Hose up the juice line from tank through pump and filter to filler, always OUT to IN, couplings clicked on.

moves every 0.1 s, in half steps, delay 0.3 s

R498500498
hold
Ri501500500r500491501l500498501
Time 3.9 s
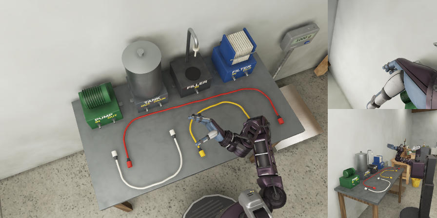C565 R522737339405482474480470593081t513490603i518589604m503590605r489590602l476588586e599800366

Rm501500500r500464495l502480506
Ri502500500m502500500r502446473l505455497
Rr502455456l506448474
Rl504465460
hold
Rl500499486
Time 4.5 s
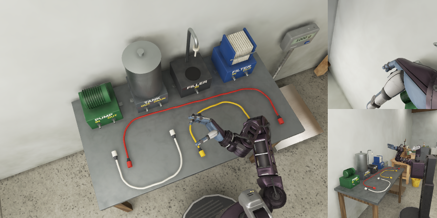C565 R522737339405482474480470593081t513490603i519589604m505590605r491537579l480545584e599800366

Rr500500498l501500498
R499496496r500500498l501500498
R499486496e500486500
R499472496r500500498e502472500
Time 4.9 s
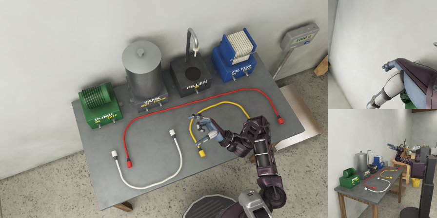C565 R522737339405482474480470593081t513489603i520589604m505590605r491533559l482532552e599800366

R499460496l500500499e502462500
R498450498e498454500
R498446498r500500499e498450500
R498450498e500452500
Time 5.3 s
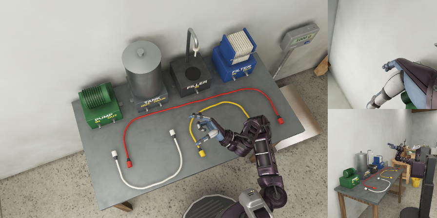C565 R522733339405482474480470593081t513489603i520589604m505590605r491533557l483532551e599794365

R498456498r500501499e502456500
R498458498e502458500
R498456498e500456500
R499454496e500454500
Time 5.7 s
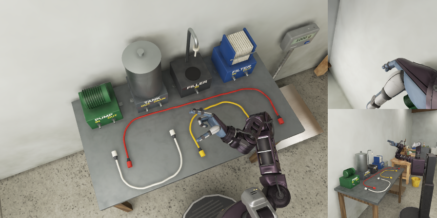C565 R522722339405482474480470593081t513489603i520589604m505590605r491533556l482532550e598784365

R499454496e500454500
R499454496e500454500
R498454498e500454500
R496454497e502454500
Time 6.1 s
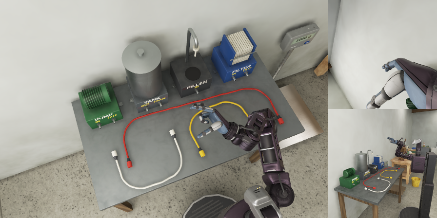C565 R522713339405482474480470593081t513489603i520589604m505590605r492534556l482532550e598775365

R496456497e502456500
R499464496e502462500
R499478496e504474501
R498490498e504488501
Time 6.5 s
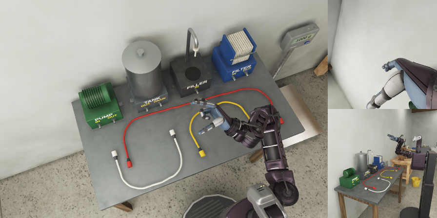C565 R521704339405482474480470593081t513489603i520589604m505590605r492534556l482532550e598765365

Re500498500
hold
R499498496
hold
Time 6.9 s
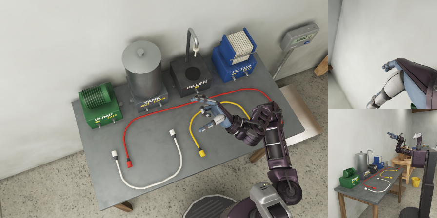C565 R522700339405482474480470593081t513489603i520589604m505590605r492534556l482532550e599762366

hold
B501504500
B503512500
B505520500
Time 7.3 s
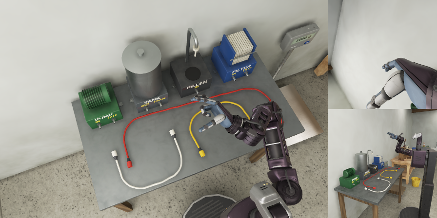C565 R522700339405482474480470593081t513489603i520589604m505590605r492534556l482532550e599762366

B506528500
B508535500
B510542499
B511548499
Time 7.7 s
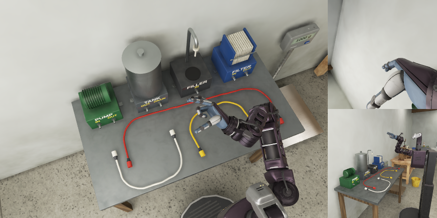C565 R514700337405482474480470593081t513489603i520589604m505590605r492534556l482532550e591762363

B512553500
B513558500
B515562499
B515566499
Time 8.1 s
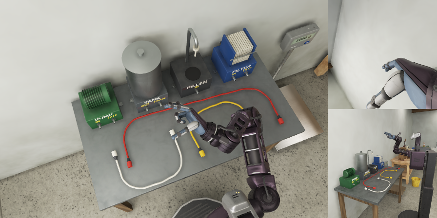C565 R492700331405482474480470593081t513489603i520589604m505590605r492534556l482532550e571762358

B516568500
B516570500
B516571499
B516571499
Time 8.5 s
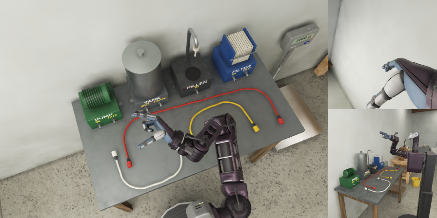C565 R463700323405483474480470593081t513489603i520589604m505590605r492534556l482532550e544762350

B516569500
B516567500
B515565499
B514561499
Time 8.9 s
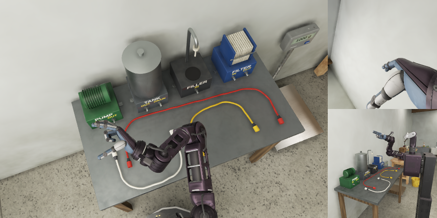C565 R434700315405482475481470593081t513489603i520589604m505590605r492534556l482532550e515762342

B513556500
B512550500
B510544500
B509538499
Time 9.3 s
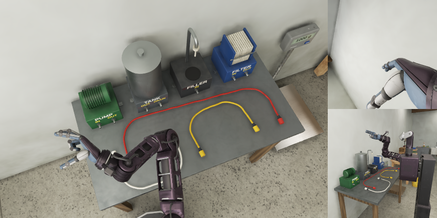C565 R408700308405483475481470593081t513489603i520589604m505590605r492534556l482532550e489762335

B507532499
B505524500
B504516500
B502508500
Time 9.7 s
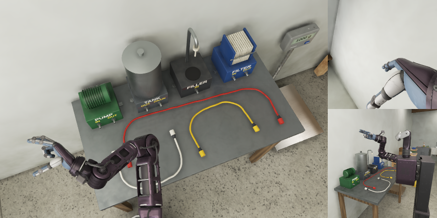C565 R393700304405483475481470593081t513489603i520589604m505590605r492534556l482532550e472762330

hold
hold
hold
hold
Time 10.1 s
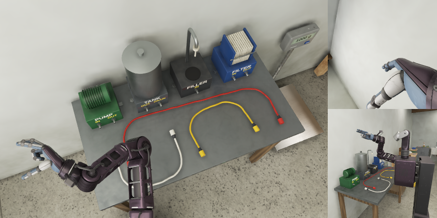C565 R390700304405482475481470593081t513489603i520589604m505590605r492534556l482532550e468762329

hold
hold
R497504495502498498500
R494514491505494493500
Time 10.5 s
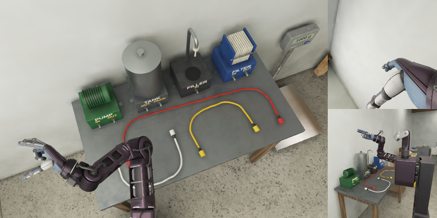C565 R390700303405482475481470593081t513489603i520589604m505590605r492534556l482532550e468762329

R487528483510488488500
R480542478515480482500
R479556472520472481500e532522502
R484568465520466479500
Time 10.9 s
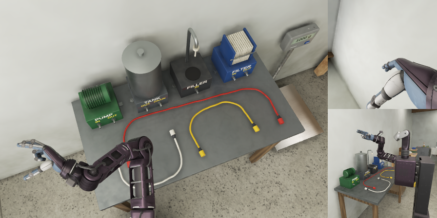C565 R389703302405488470476467591081t513489603i520589604m505590605r492534556l482532550e469763329

R493574460519460483500
R504574456516454489500
R514568458513450496500e562532495
R527556464505452507500e567526490
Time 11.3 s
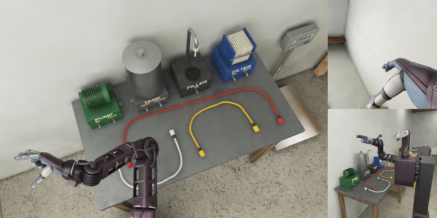C565 R387719294417507445447459575081t513489603i520589604m505590605r492534556l482532550e476769330

R540540479494458519500e568530486
R549524499484468530500e570532482
R552510526475484538500e567532478
R551502554466502543500e567528476
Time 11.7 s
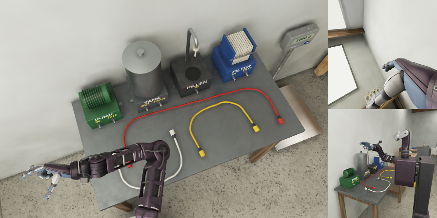C565 R394729287438501422430453554081t513489603i520589604m505590605r492534556l482532550e488776328

R550504582460520541500e564524473
R551514609454538538500e560516470
R554530628454554530500
R556548636454566520500
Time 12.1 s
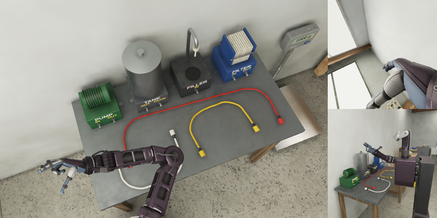C565 R404729299440469426445450566081t513489603i520589604m505590605r492534556l482532550e502781323

R559566635456572508500
R562580625460572499500
R564584607463568491500
R563584587466562486500
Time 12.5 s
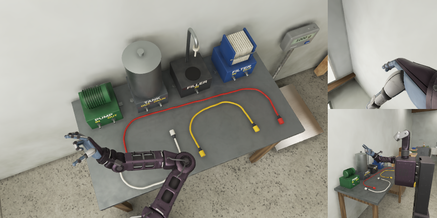C565 R417740332422441480494474596081t513489603i520589604m505590605r492534556l482532550e514784317

R557574565473552483500e528490481
R547560545478540486500
R531540528486526489500
R514520513493514495500
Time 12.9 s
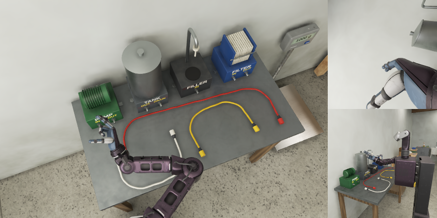C565 R430757351417450526533494594081t513489603i520589604m505590605r492534556l482532550e521784311

hold
hold
hold
hold
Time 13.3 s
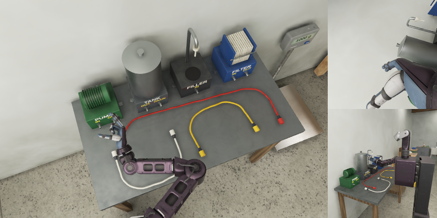C565 R434762355419455536542497591081t513489603i520589604m505590605r492534556l482532550e523784310

hold
hold
hold
R497498495
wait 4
